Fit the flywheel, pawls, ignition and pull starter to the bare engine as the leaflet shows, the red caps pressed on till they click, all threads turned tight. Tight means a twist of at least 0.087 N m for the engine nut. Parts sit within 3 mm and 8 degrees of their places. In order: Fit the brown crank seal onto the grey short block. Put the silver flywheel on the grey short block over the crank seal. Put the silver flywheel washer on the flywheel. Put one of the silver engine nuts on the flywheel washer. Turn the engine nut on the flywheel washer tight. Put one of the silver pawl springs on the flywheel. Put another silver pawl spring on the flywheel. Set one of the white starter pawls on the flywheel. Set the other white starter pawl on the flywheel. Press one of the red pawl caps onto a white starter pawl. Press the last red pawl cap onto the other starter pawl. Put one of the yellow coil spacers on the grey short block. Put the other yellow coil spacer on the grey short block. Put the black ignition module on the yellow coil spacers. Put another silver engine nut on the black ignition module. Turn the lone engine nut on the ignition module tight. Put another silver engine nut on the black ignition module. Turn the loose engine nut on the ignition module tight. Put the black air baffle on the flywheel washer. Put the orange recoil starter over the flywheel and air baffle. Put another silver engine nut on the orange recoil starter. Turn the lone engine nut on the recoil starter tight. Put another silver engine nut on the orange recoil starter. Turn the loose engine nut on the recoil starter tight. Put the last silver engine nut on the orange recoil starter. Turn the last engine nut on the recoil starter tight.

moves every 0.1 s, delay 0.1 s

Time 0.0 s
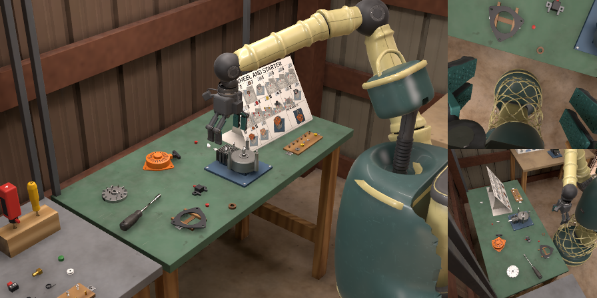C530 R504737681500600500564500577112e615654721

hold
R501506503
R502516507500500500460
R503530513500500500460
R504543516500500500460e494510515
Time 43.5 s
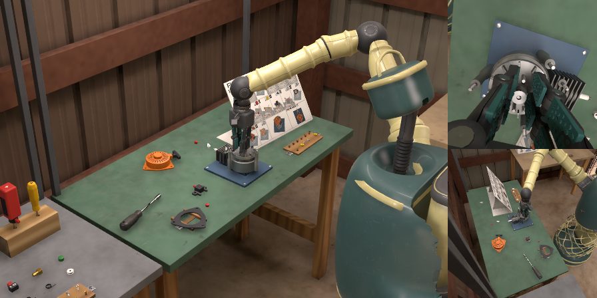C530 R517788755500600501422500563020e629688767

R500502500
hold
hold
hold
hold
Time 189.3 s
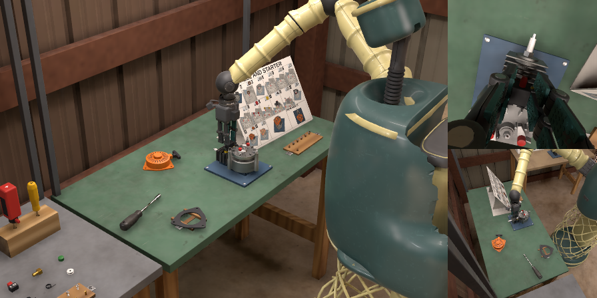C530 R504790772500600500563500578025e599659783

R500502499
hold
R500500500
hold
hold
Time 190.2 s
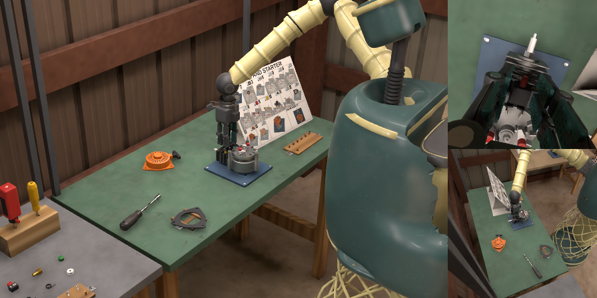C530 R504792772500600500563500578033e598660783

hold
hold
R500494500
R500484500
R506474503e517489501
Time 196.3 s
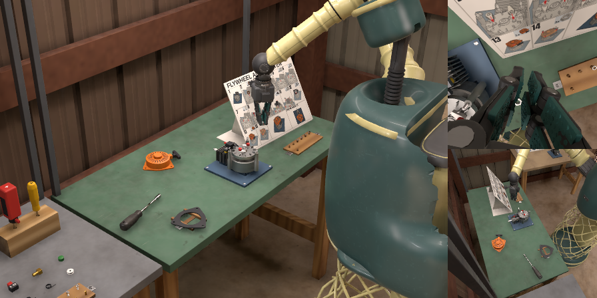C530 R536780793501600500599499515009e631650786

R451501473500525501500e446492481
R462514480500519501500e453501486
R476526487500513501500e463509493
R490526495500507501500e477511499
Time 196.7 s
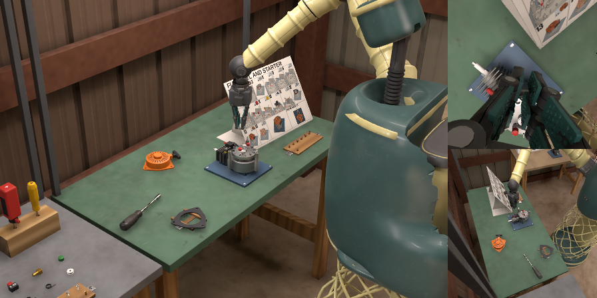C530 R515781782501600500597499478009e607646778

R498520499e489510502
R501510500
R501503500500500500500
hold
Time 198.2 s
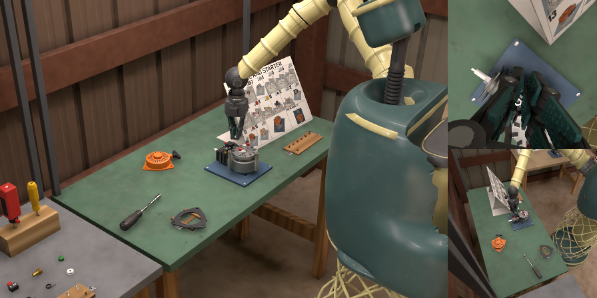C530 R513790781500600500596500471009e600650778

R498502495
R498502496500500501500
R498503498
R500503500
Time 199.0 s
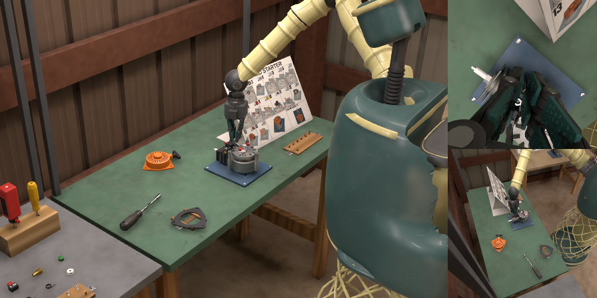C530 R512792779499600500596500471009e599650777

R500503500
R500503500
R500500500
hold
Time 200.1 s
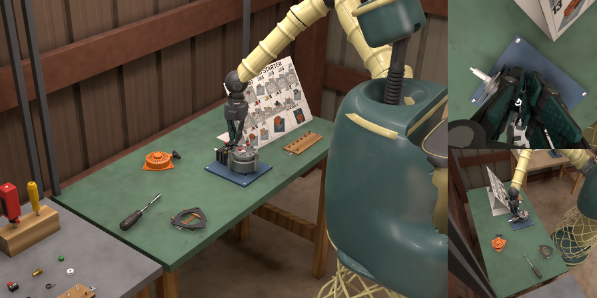C530 R512793779499600500594501466009e598650777

R503500498500518499500e493493492
R502498499501511499500
R501497500
R501497500
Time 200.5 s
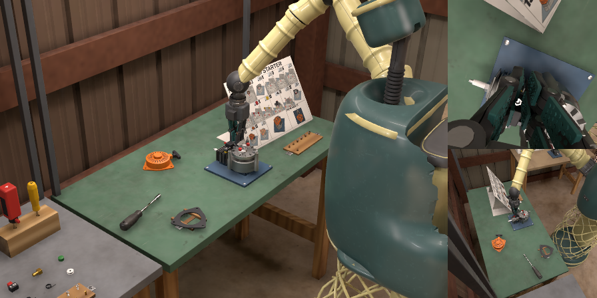C530 R513793778500600500583500445009e595647773

hold
hold
R500499500
hold
hold
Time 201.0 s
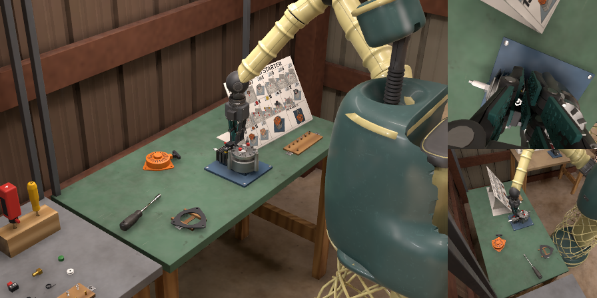C530 R513793778500600500583500444009e594646773

hold
R500500500
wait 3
R500499500500500500510
R500498500500500500505
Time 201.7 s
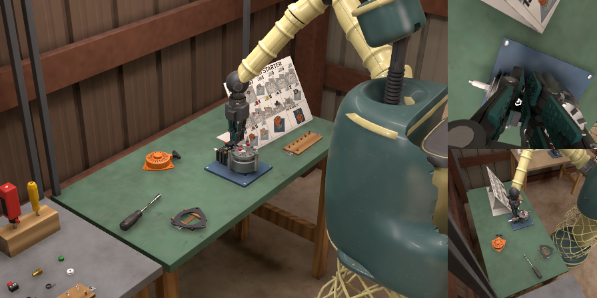C530 R513793778500600500583500444009e595646773

R501497500
hold
hold
hold
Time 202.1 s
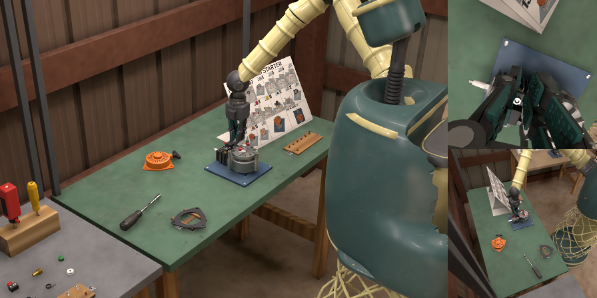C530 R514792778500600500583500444015e595646773

R502500499500501500500
R512501497500505500500
R518502498500509500500
R507502504
R492501508e496510506
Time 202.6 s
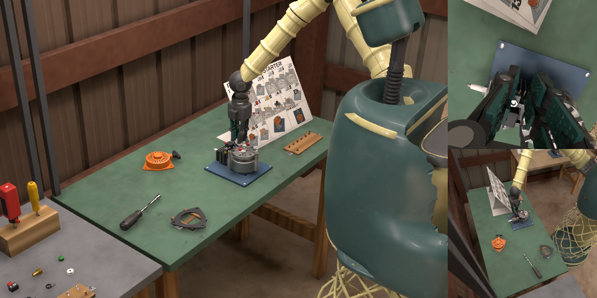C530 R516793779499600500579501438017e596644771

R484500502500500499500e492508502
R491501492
R508500488
R518499493
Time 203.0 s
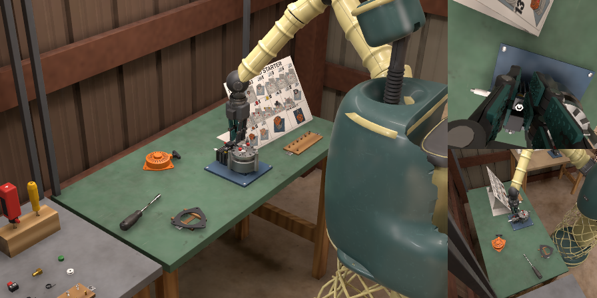C530 R514793780501600500578499437015e594646772

R508499505
R492499509e500510508
R484500502
R491501492
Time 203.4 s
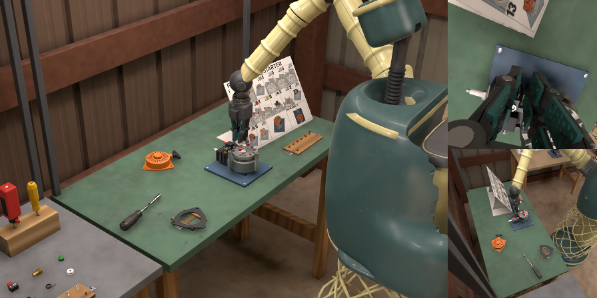C530 R515793780500600500578500437015e595646772

R509500488
R517500492
R507500504
R491499509e500510507
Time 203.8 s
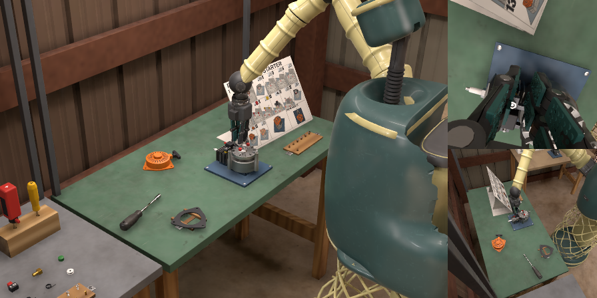C530 R517793779500600501578500437016e595644771

R485500503
R491501492
R508499488
R517499493
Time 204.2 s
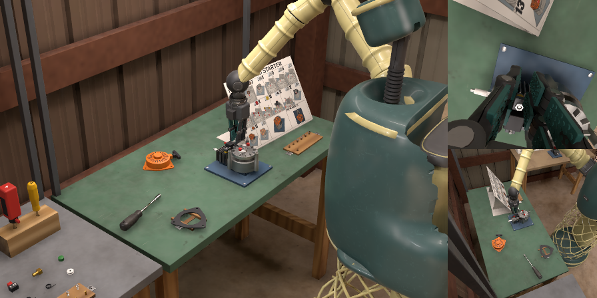C530 R514793780501600500578499437015e594646772

R507500505
R493500509e501510508
R485499502
R491500492
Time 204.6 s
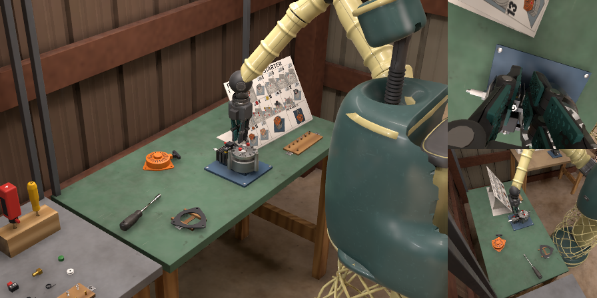C530 R515793780500600500578500437015e595646772

R509500488
R517499492
R507500504
R491500510e500510508
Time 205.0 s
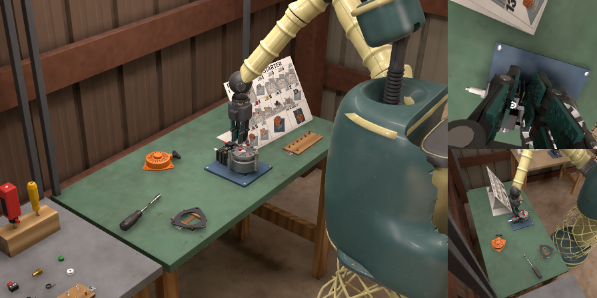C530 R517793778500600501578500437016e595644771

R484500503
R491500492
R509499488
R517499491
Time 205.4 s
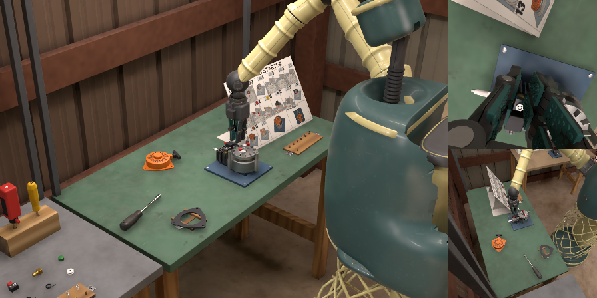C530 R514793780501600500578499437015e594646772

R506500504
R490500510e500510507
R485500503
R492501492
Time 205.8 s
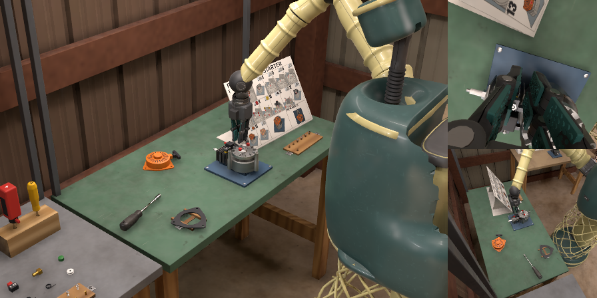C530 R515793780500600500578500437015e595646772

R508499488
R517499492
R507500504
R494500508e502510508
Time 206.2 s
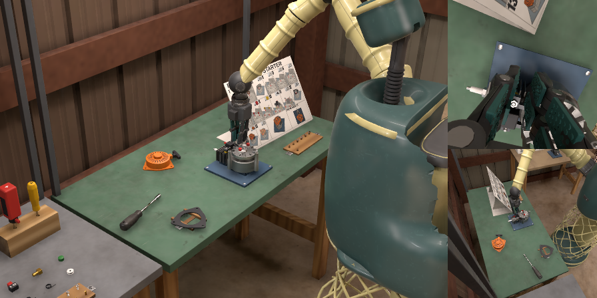C530 R516793779500600501577501437018e595644771

R489499503e498508505
R494501494
R499502492
R499503495
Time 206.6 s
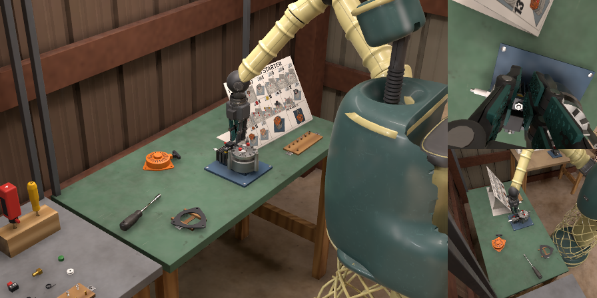C530 R514793780500600500578500437015e594646772

hold
hold
hold
hold
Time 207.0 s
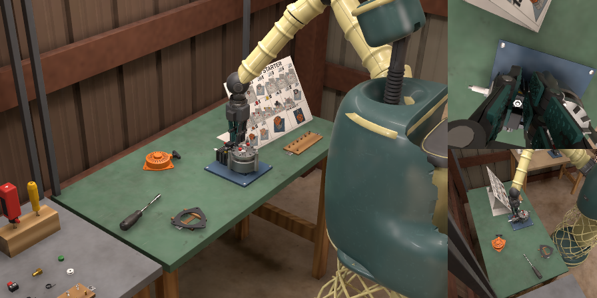C530 R514794778500600500578500437015e593646772

hold
R497500499
R497499498
R509498497
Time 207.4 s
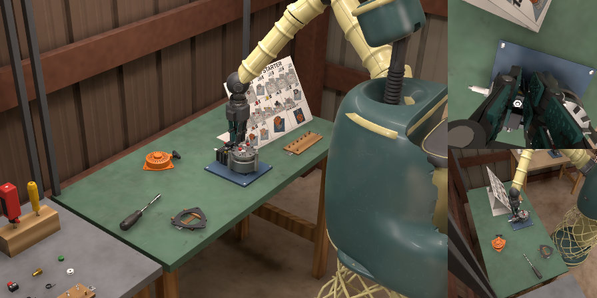C530 R514794778500600500578500437015e593646772

R519499498
R510499505
R495500509e501510507
R485500503
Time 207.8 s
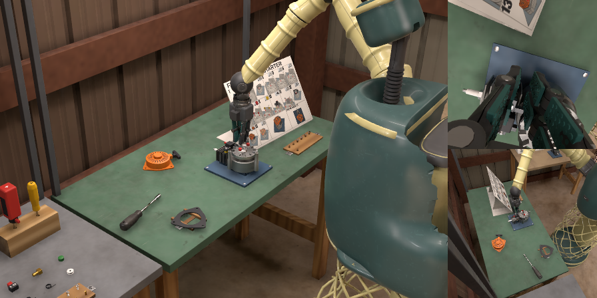C530 R517793779500600500578500437015e595644772

R489501493
R507499489
R518499492
R509499504
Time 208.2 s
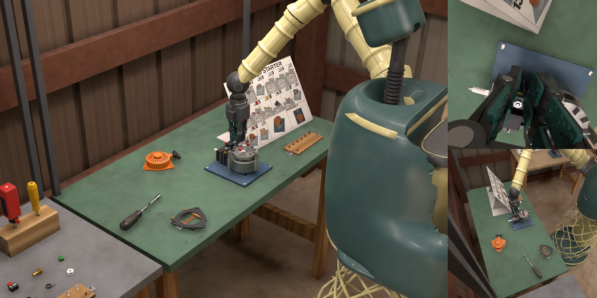C530 R515794778500600500578500437016e594645771

R493499509e501510508
R484501504
R489501493
R507500488
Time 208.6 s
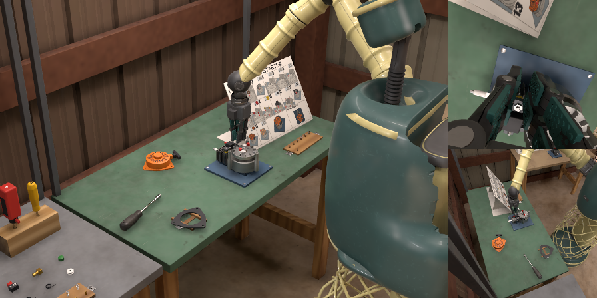C530 R514793781500600500578500437015e594647772

R518499490
R508499503
R492499510e501510508
R485501505
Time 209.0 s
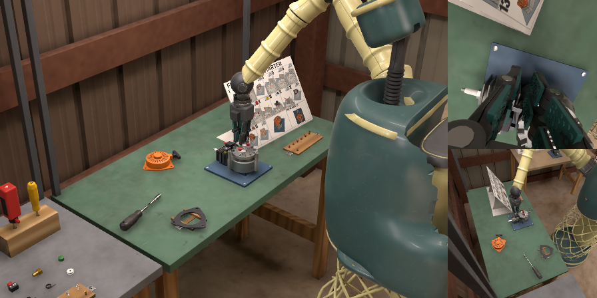C530 R517793779500600501578501437015e595644771

R490501493
R507499488
R518499489
R507499502e508501505
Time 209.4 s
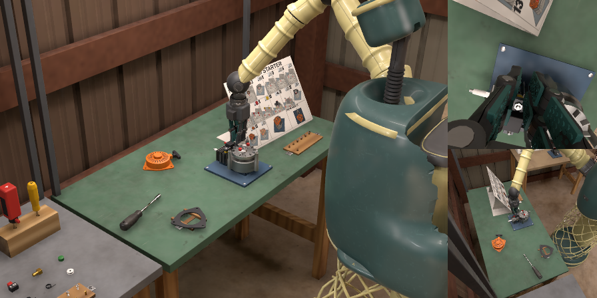C530 R515794779501600500578500437015e594645771

R491499510
R485501506
R490501493
R508499488
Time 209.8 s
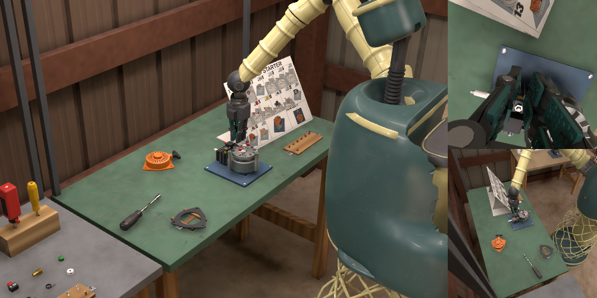C530 R514794781500600500578500437015e594646772

R518499489
R507499503e509501505
R492500509
R485500505
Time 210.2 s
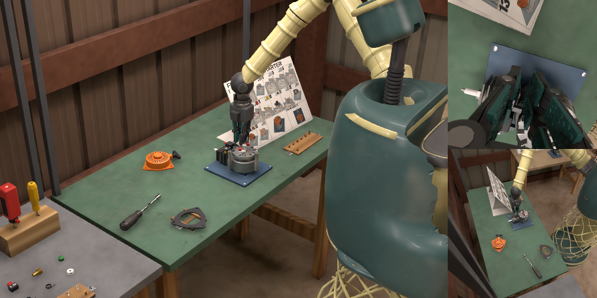C530 R517793779500600501578501437015e595645772

R490501492
R508499488
R518499490
R508499503e508501505
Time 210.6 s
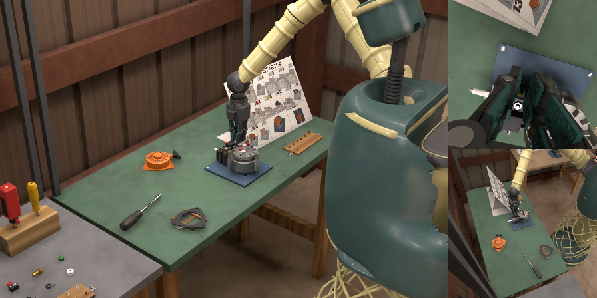C530 R515794779500600500578500437016e594645771

R492500509
R485500504
R490501492
R507499488
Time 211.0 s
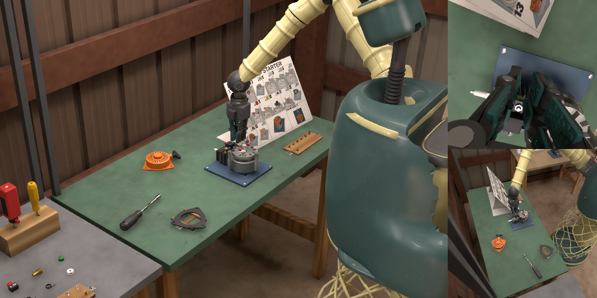C530 R514794781500600500578500437015e594646772

R518499490e511493501
R510499502
R502500508
R495499508
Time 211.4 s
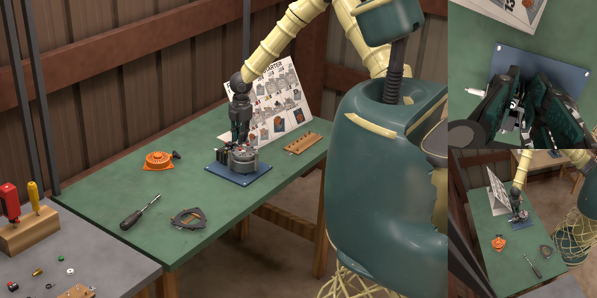C530 R517794779500600501578501437015e595644772

R495500501
R495500494
R495499491
R496499494
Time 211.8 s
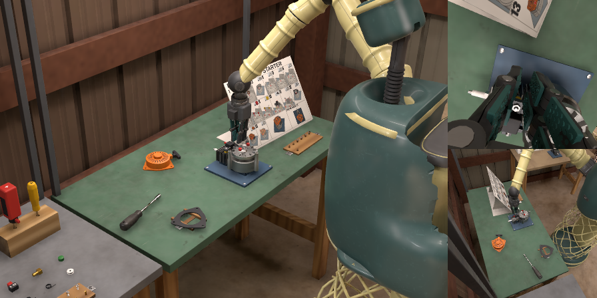C530 R515794780500600500578500437015e594646772

hold
hold
hold
hold
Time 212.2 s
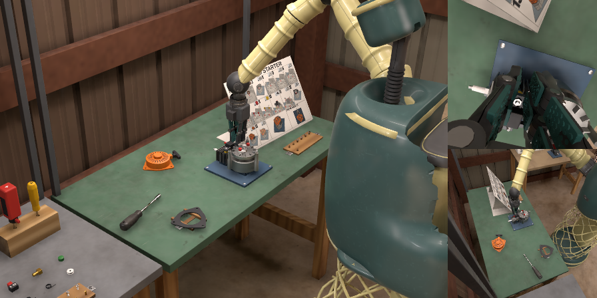C530 R514793779500600500578500437015e593645771

hold
hold
R499500499
hold
hold
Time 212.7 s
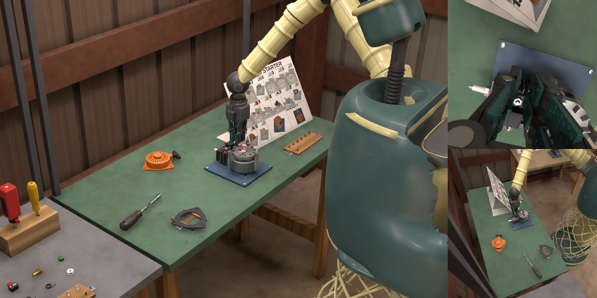C530 R514793778500600500578500437015e593645771

hold
R500500499500503500500
R500500498500506500486
R500500498500505500500
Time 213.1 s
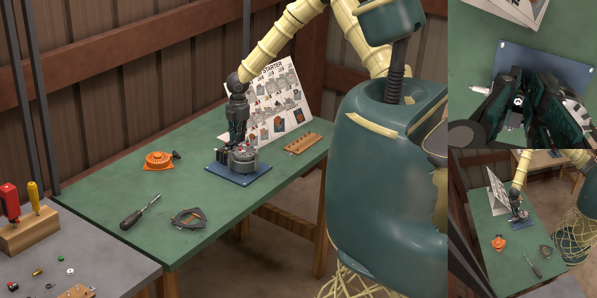C530 R514794778500600500576500435015e593645771

hold
R500500500
hold
hold
R500500500500501500500
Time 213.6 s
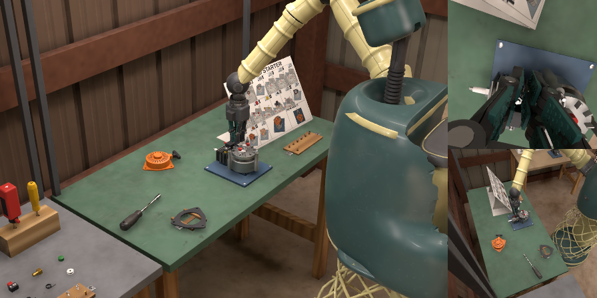C530 R514794778500600500574500433009e592645770

R501500499500507500500e500499499
R502500498500514500500
R502500498500517500500
R501499497500516499500
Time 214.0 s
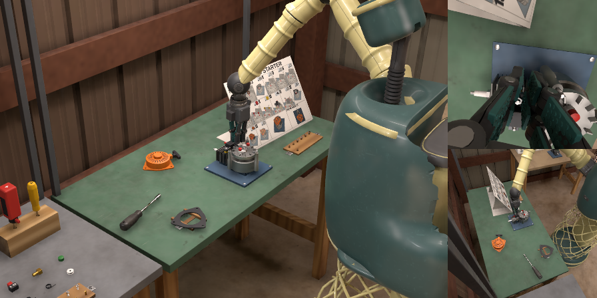C530 R514794777500600500564500423010e591644769

R501499498500510499500
R500499499500504500500
hold
hold
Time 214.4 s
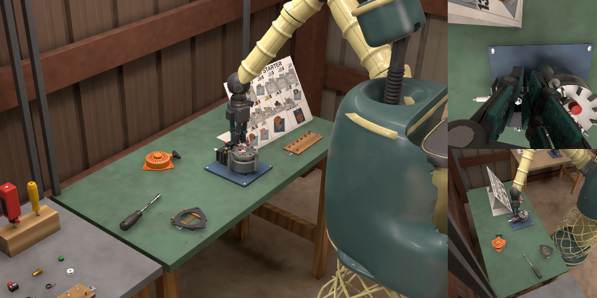C530 R515794777500600500554500416010e589642766

R500500500500500500510
R500500500500500500505
hold
hold
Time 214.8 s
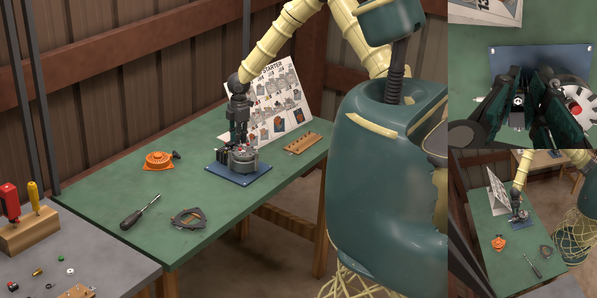C530 R515794777500600500554499416016e589642766

hold
hold
R500493499e504497500
R500483499e510492498
R504473502500497500500e519487500
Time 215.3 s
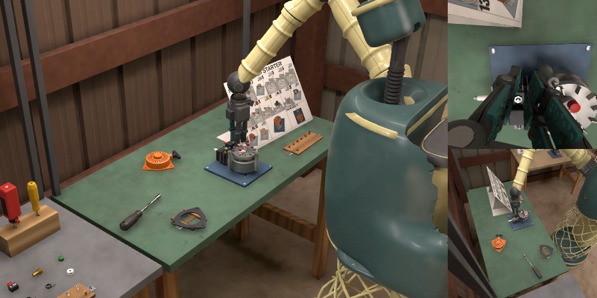C530 R515792777500600500554499416015e590642766

R511466507500490500500e532486505
R522469516500481500503e544491513
R535481525500472500500e554501523
R541493530500467500500e557510528
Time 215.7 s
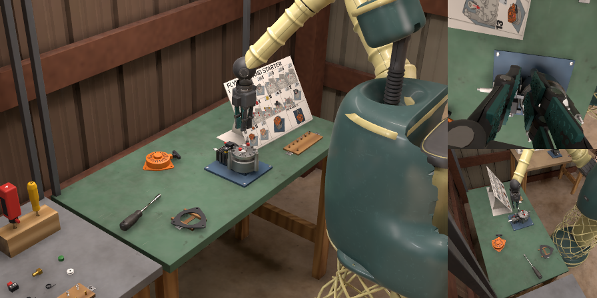C530 R522779782500600500571500429018e603636769

R541502529499465499500e554517528
R537506527500465499500e549520525
R535508525500465500500e546521522
R534510523500465500500e543523520
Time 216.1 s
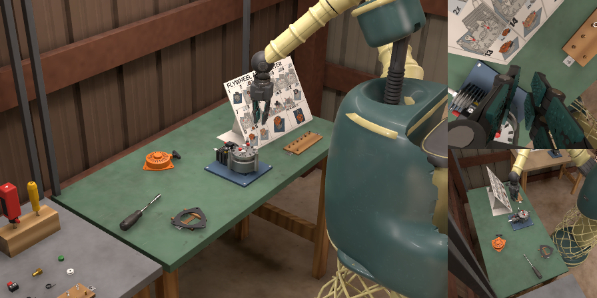C530 R541780796500600500598500482018e633645783

R534513523500464500500e541524518
R534515524500464499500e539524515
R533517524500465499500e538527514
R534520524501465500500e538529512
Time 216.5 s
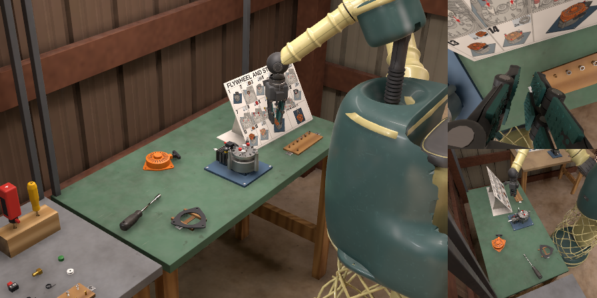C530 R554785806500600500596500529018e646653789

R536525525501465500500e537530511
R533529522500469500500
R525533517500476500500
R515530511501485500500
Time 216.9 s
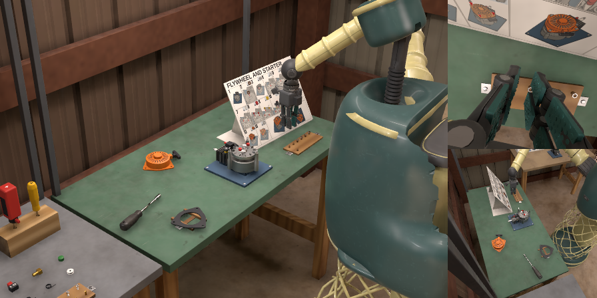C530 R570799817500600500568500573018e664669795

R506523504501493500500e498513505
R500513499e497507503
R500505499e497504502
R500500500500500500500
